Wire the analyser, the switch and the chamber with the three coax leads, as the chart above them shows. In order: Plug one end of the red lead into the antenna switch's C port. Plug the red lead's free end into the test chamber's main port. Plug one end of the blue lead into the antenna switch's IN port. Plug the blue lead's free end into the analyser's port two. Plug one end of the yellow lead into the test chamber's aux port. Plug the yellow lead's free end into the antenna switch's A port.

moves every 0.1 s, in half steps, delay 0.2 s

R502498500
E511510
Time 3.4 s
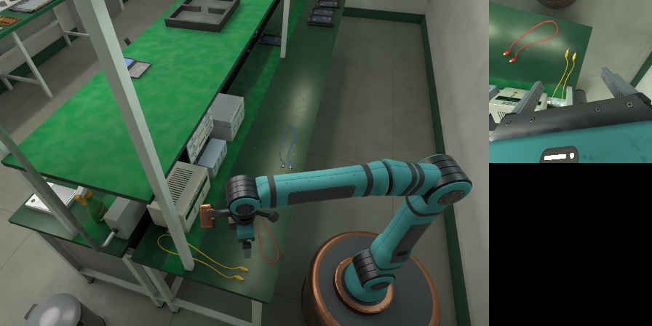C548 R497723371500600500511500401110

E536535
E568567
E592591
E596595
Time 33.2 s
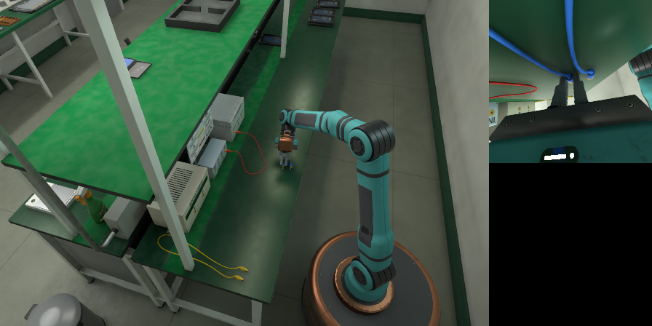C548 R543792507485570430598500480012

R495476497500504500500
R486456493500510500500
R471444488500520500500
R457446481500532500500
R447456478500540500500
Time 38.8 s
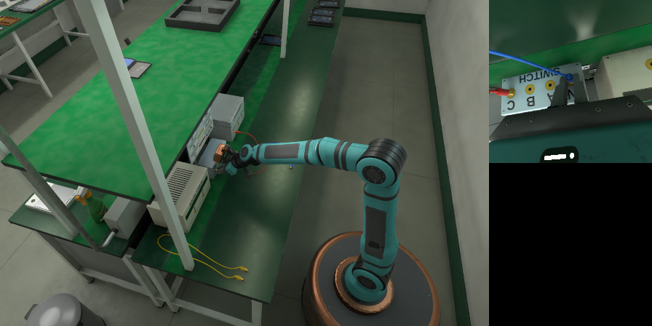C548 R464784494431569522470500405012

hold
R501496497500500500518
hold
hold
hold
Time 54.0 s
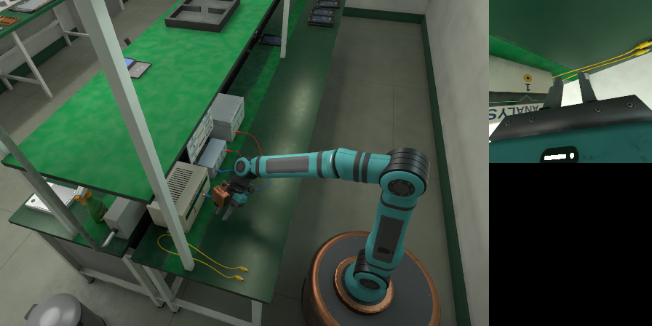C548 R471774422453574451572500431030

R524500451502452499500
R526500451502452499500
R526502451504452498500
R524502450504450498500
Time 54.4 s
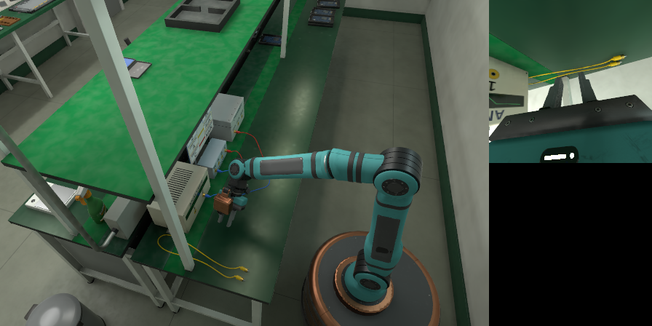C548 R475774414469574441589500454030

R524502454502450499500
R525500454502450499500
R526502454502452498500
R525502453502452498500
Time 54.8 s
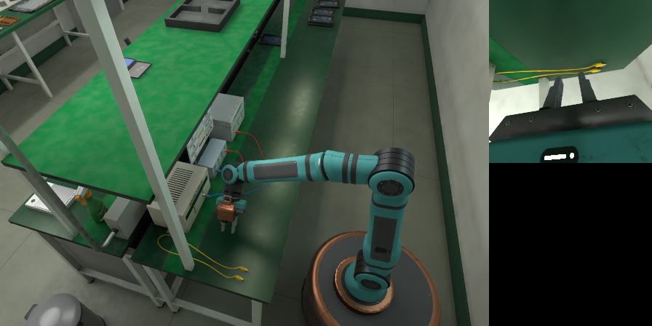C548 R479775406487576436598501481030

R524502455502452500500
R523500455502452500500
R524502456502452500500
R526504458502450500500
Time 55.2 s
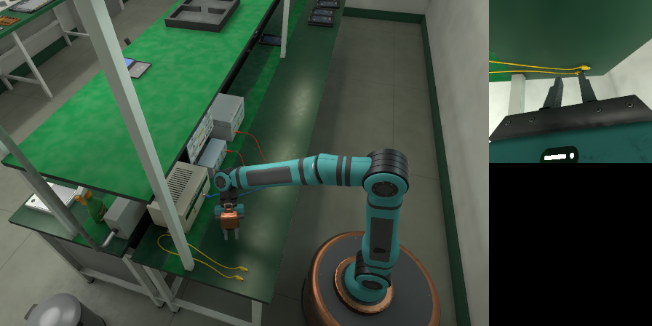C548 R483776398508577437599500513030

R525504459502450500500
R524504457502452501500
R524504458502452501500
R523504458504452502500
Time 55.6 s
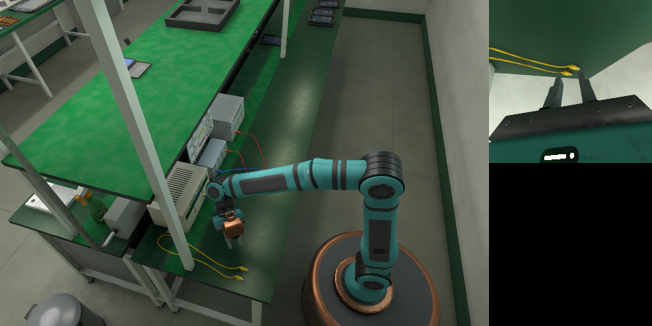C548 R487777391524578442593500538030

R522506458503452502500
R522508457502452501500
R523516455502456501500
R522522455501462501500
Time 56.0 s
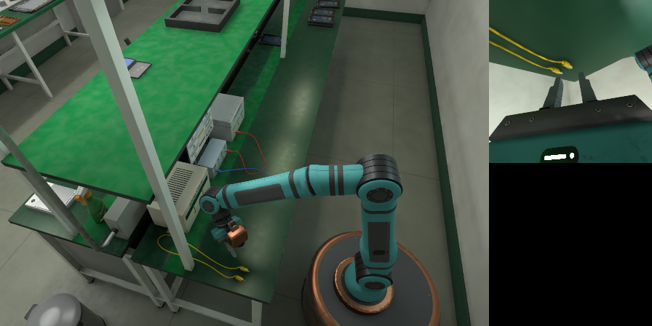C548 R491778384538579452578500562030

R518518467
R510510481500488500500
hold
hold
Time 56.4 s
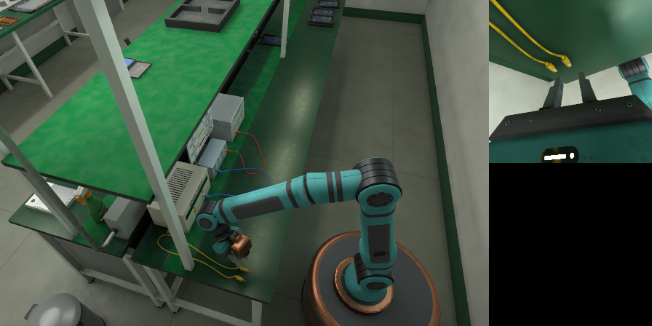C548 R494781377547580462562500578030

hold
hold
R502512499495500494500
R502528496489500486500
R504542495485502481500
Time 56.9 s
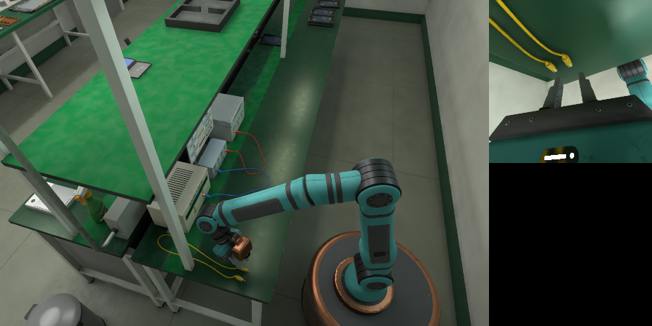C548 R494782376548579463561500579030

R504546495485502481500
R505538496490500487500
R503530498
R502518499
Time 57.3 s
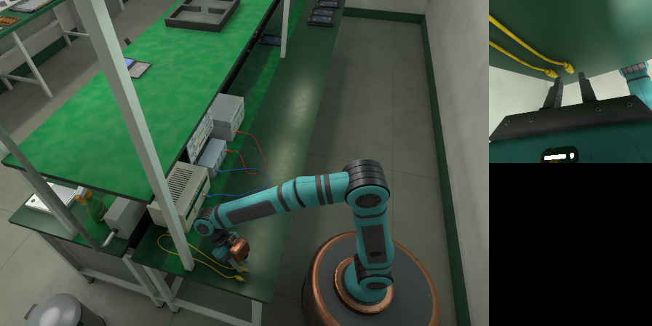C548 R494789376556571457561500579030

hold
hold
R502500499500500500470
hold
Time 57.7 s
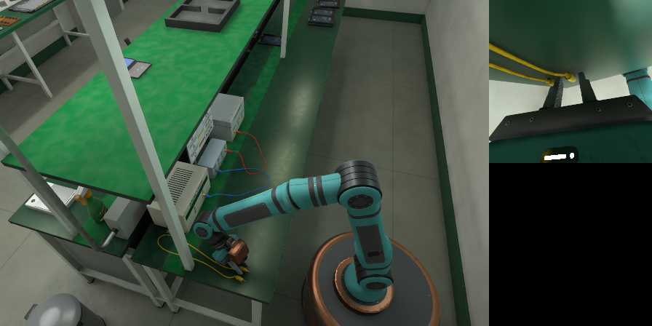C548 R495792376557569456561500579030

R502498499
hold
hold
hold
